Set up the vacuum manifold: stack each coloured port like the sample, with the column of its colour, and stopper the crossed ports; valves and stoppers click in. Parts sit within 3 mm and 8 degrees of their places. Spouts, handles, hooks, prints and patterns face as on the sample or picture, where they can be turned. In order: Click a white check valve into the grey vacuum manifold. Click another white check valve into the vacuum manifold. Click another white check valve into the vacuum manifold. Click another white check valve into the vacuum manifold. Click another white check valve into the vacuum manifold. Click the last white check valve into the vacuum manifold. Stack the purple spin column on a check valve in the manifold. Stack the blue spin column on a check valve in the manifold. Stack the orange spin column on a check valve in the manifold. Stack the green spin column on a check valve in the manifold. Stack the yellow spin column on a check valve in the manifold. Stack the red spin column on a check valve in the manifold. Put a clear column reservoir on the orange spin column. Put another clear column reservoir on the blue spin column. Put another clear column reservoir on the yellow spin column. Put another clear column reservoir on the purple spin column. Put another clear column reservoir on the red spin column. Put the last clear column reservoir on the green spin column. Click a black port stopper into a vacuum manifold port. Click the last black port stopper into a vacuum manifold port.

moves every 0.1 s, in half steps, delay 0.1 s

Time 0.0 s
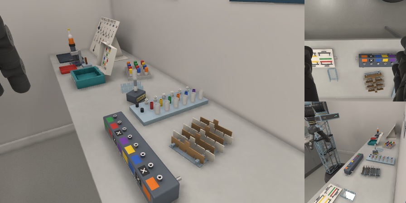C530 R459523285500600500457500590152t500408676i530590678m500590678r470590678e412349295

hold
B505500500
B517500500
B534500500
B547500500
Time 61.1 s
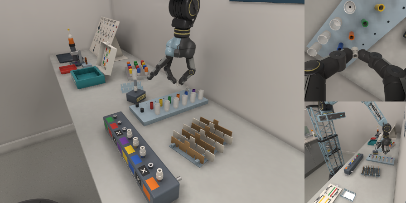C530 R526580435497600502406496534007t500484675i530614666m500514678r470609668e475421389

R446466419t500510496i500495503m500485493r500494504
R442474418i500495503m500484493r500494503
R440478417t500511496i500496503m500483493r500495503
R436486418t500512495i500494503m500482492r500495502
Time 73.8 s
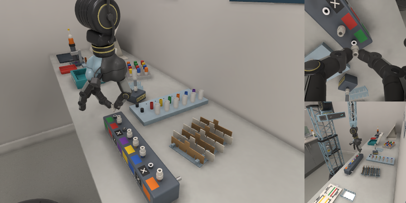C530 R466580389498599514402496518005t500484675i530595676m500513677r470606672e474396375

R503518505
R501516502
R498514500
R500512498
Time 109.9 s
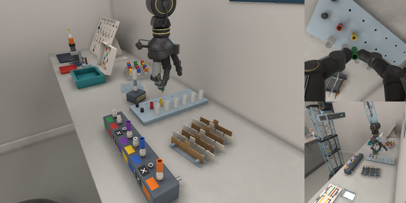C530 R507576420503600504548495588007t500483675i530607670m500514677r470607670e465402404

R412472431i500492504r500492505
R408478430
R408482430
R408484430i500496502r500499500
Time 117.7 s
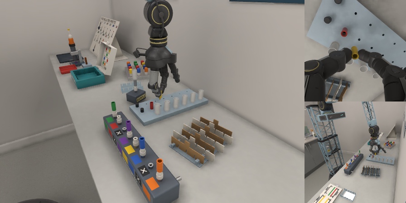C530 R506582418503600504548495588007t500483675i530608669m500514677r470609669e466407403

R473448411i500492505r500496502
R470458404i500493504r500495502
R471464400
R469472400r500495502
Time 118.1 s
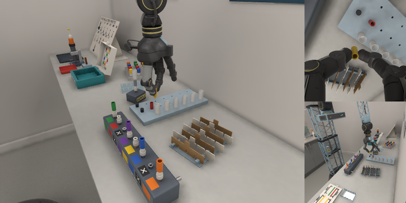C530 R501572400503600504548495588007t500483675i530600675m500513677r470601674e468393390

R470478398r500495502
R468484395
R470488396
R468494395
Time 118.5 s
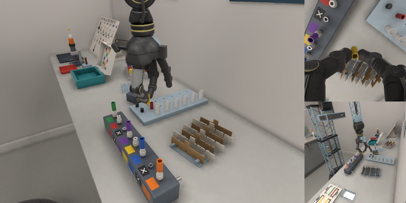C530 R495568378503600504548495588007t500483675i530599675m500513677r470596676e471386372

R468500397500500502500
R472508406
R476514422
R484520449
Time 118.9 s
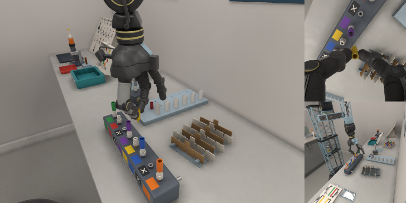C530 R489568358502600504548496588007t500483675i530599675m500513677r470595676e473384353

R490522473
R495516488
hold
hold
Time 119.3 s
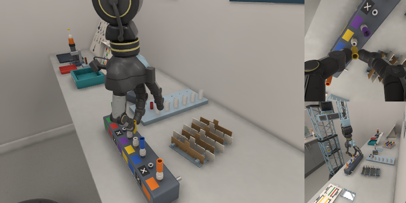C530 R487572352502600504548496588007t500483675i530599675m500513677r470595676e474388346

hold
R502510500502500499500
R504520501504500499500t500518492i500499500m500473486
R502522499504500499500
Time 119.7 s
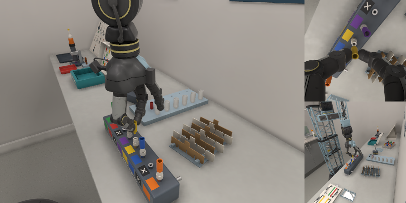C530 R487573352503600505548495588007t500483675i530598675m500513677r470595676e474388345

R500518500i500498500
R498516500i500497501
R500514500
R500514500
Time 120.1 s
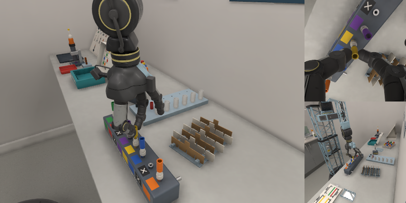C530 R487577352503600506548493588007t500483675i530595676m500513677r470595676e476392342

R498516500
R498518500m500472486
R498518500t500518492m500471485
R498514500
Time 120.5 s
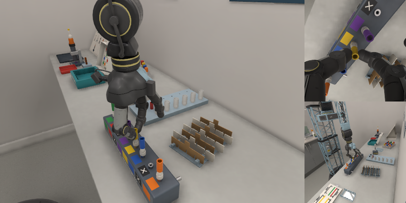C530 R487579352503600506548493588007t500483675i530595676m500513677r470595676e477395341

hold
hold
hold
R500502500t500510496m500484493
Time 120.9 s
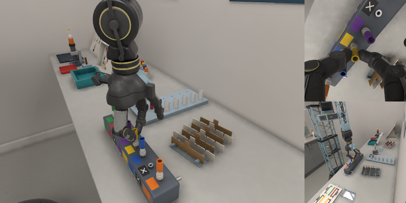C530 R487581352503600506548493588007t500483675i530595676m500513677r470595676e477396341

Rt500499500m500499500
R500502500m500501500
Rt500499500
hold
R500498500t500499500m500500499
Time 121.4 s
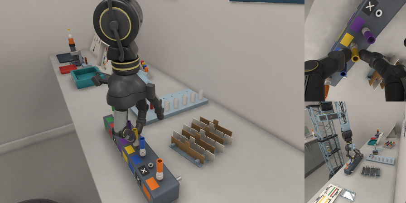C530 R487581352503600506548493588011t500482675i530595676m500516678r470595676e477397341

R500484500t500496500m500503500
R500466502
R501454511
R504452524t500499500i500514493m500503500r500513493
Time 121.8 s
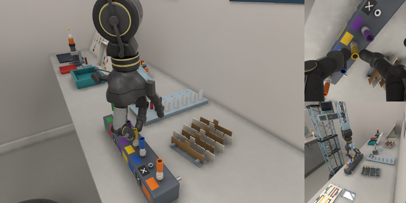C530 R487578352503600506548493588015t500479675i530595676m500518678r470595676e476393342

R510462552i500520489r500517491
R514474578500496502500t500499500i500523486r500517490
R517488599t500499501i500515489r500515490
R519498608498494500500i500510492r500513490
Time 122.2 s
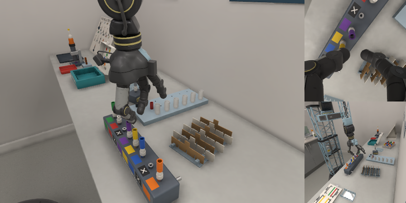C530 R489570362503600506547493588019t500478675i530613666m500520678r470610668e473386351

R520510610498494500500i500505496r500510492
R520516610498494500500i500503497r500506495
R520520610498494500500i500505496
R521522608498494500500
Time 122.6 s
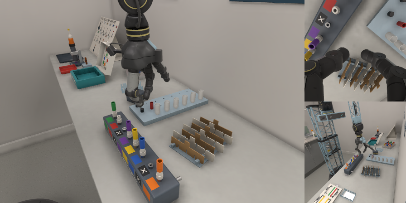C530 R493571384502600505544495590020t500477676i530621660m500521678r470623658e472388372

R519530606500494500500e482538599
R518536601500494500500e481544594
R515542588e485550577
R511542571e490548557
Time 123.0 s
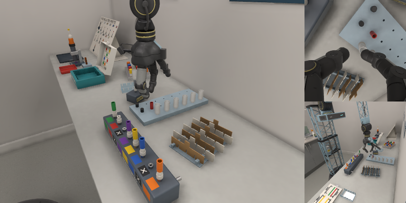C530 R496577407501600504540496592020t500477676i530624657m500521678r470625657e468396393

R507538545500498498500e498544533
R504530524500498498500
R502518507
hold
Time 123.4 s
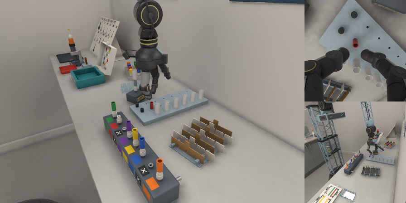C530 R498585417502600504539496592020t500477676i530624657m500521678r470625657e466405402

hold
R498498500
hold
hold
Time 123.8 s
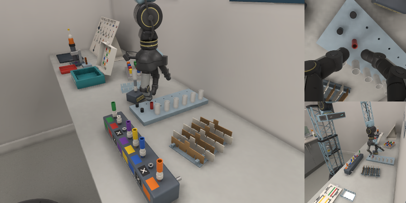C530 R498586418502600504539496592020t500477676i530624657m500521678r470625657e467406402

R500516500
R500530502
R500540502
R500536502
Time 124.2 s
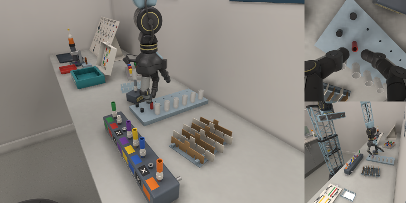C530 R498590418502600504539496592020t500477676i530624657m500521678r470625657e467408402

R498530500
R500520498
R500510498
R500502500
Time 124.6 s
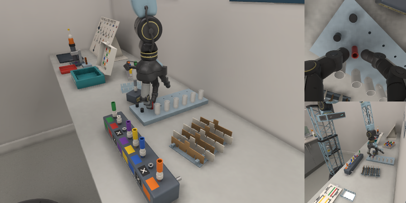C530 R498595418502600504539496592020t500477676i530624657m500521678r470625657e468414403

hold
R500500500
Rt500502500m500499501
R502502500t500505500m500496501
Rt500505500m500496500
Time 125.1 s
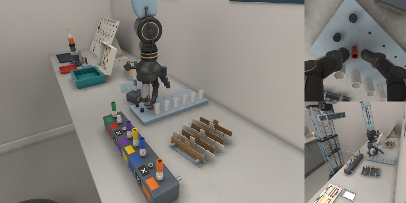C530 R498595418502600504539496592019t500478676i530624657m500520678r470625657e469415403

Rt500505500m500494500
Rt500502499m500496498
Rt500508497i500497503m500487495r500496504
R500498498t500514494i500493506m500478490r500493506
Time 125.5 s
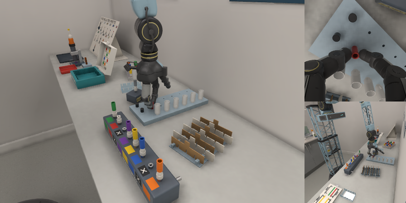C530 R498596418502600504539496592011t500482676i530624657m500516678r470625657e469415403

R500486500t500517492i500493506m500474487r500493506
R498470500i500492506m500475488r500492506
R495454495t500517493i500492506r500492506
R489448485t500516493i500492506r500492506
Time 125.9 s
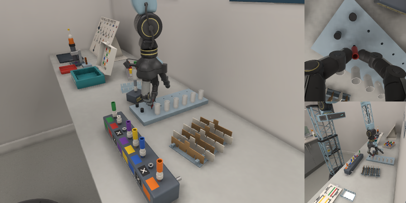C530 R498592418502600504538495592007t500483675i530616665m500514677r470616664e468412402

R478446466i500492505r500492505
R463450448i500492505r500492505
R454454435r500493504
R451458432i500493504r500493504
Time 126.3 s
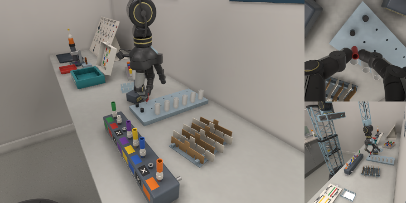C530 R493581410502600504538495592007t500484675i530606671m500514677r470606671e468400397

R451462430
R451466430r500495503
R449468430i500497501r500496502
R449470430
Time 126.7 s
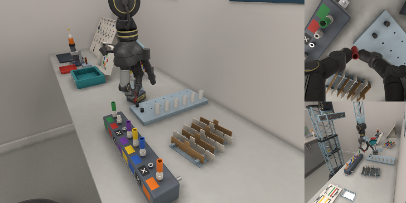C530 R483573395503600504538495592007t500484675i530600674m500514677r470600675e469390386

R451480432i500497501
R456490438500500502500i500496501r500499500
R468506455
R481516475i500498501r500498500
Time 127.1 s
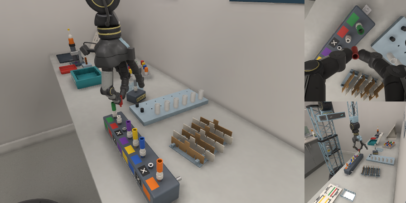C530 R473570382502600504538495592007t500484675i530596676m500514677r470597676e470385374

R492516490
hold
hold
hold
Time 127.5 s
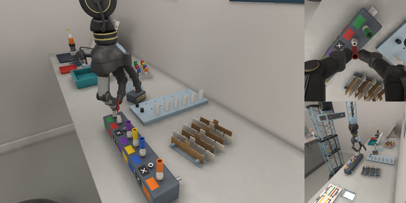C530 R471572380502600504538496592007t500484675i530595676m500514677r470595676e471387372

R500510500502500499500t500520491m500469484
R501518502503500497500t500522490m500467483r500500501
R500522500
R500518500t500521490
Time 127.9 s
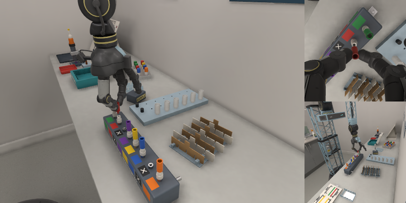C530 R472574380503600505538494592007t500484675i530595676m500514677r470596676e473389370

R498516500
R500514500t500520491m500468484
R500514498
R500516500t500519491m500469484e510516486
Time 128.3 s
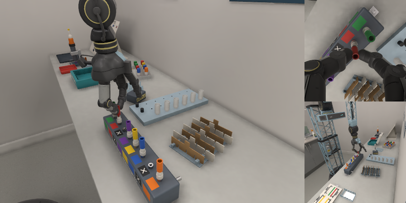C530 R472577380503600505538494592007t500484675i530595676m500514677r470595677e474393370

R498518500e510520486
R498518500e508518494
R498514500e504514499
Re502508500
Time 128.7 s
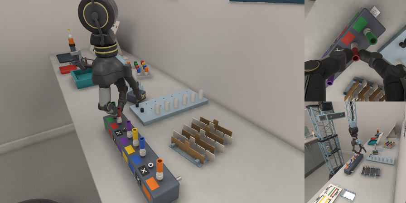C530 R471580380503600505538494592006t500484674i530595676m500514677r470595677e475395369

hold
hold
hold
R500502500t500514494m500476489
Rt500505498m500491497
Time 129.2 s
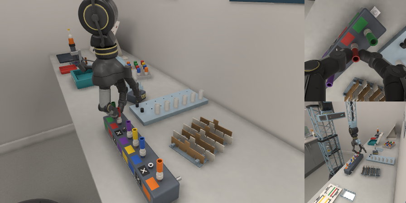C530 R471581380503600505538494592006t500484674i530595676m500514677r470595677e475396368

Rt500499500m500500501
Rm500501500
Rt500499500
R500500500m500500499
R500484500t500497500m500502499
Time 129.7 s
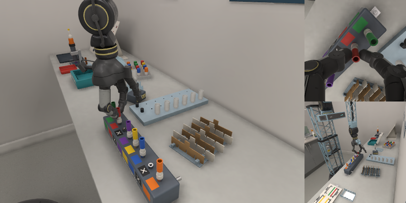C530 R471581380503600505538494592011t500482675i530595676m500517678r470595677e475396368

R500466500t500492500i500510495m500507499r500510495
R507452506t500490501i500519490m500509500r500517491
R516450512t500493501i500520488m500507501r500521487
R534460529500496500500i500515490m500503501r500517488
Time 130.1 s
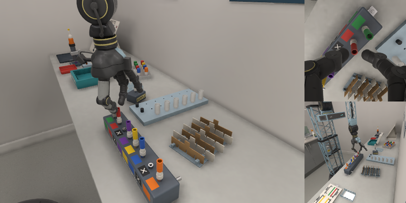C530 R472574381504600505538494592025t500475675i530609670m500523677r470608670e473391369

R551476543500492502500i500511491r500510492
R561492552500488502500i500511490r500509493
R563506555500488502500r500505496
R563516553498488500500r500505496
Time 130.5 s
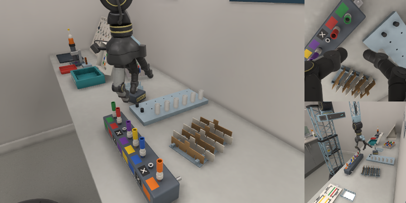C530 R482569389502600506533494594028t500473676i530620661m500525678r470621661e470385375

R563522553498486500500i500505496r500503497
R561526554498486500500
R558532549500488500500r500503498
R553542544500490500500r500504496
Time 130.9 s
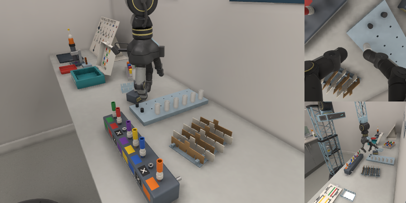C530 R495574401501600504524496597028t500473676i530622659m500525678r470621660e469391386

R546548538500492500500r500503497
R531544526500494500500
R515534514
R505518503500500498500
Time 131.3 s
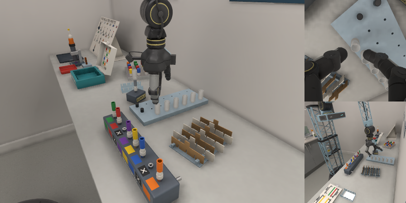C530 R503583407500600504518496598028t500473676i530623658m500525678r470625657e471403391

R500506500
hold
hold
R500512500
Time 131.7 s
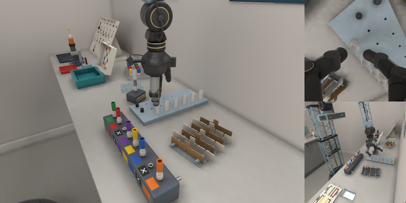C530 R504585408501600504519496598028t500473676i530623658m500525678r470625656e472405391

R500526500
R500534500
R500530500
R498524500
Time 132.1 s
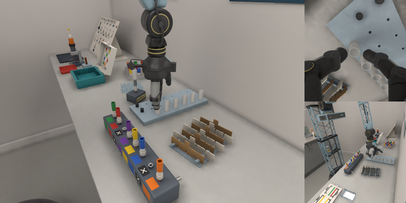C530 R504590408501600504519496598028t500473676i530623658m500525678r470625656e472409392

R500516500
R500510500
hold
hold
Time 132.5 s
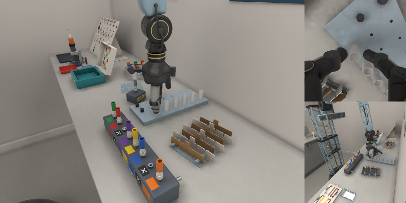C530 R504593408501600504519496598028t500473676i530623658m500525678r470625656e473413392

hold
R500502500t500503500m500496500
Rt500505500m500495500
R500502498m500495500
Rt500505500m500495500
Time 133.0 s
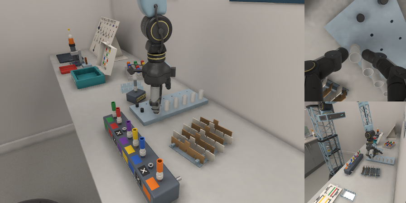C530 R504593408501600504519496598022t500476676i530623658m500522678r470625656e473413392

R500500500t500502500i500501499m500496499r500499501
R500496500t500508497i500498501m500487495r500494505
R500482500t500513495i500495504m500479491r500493506
R500466498t500515494i500492506m500477490r500493506
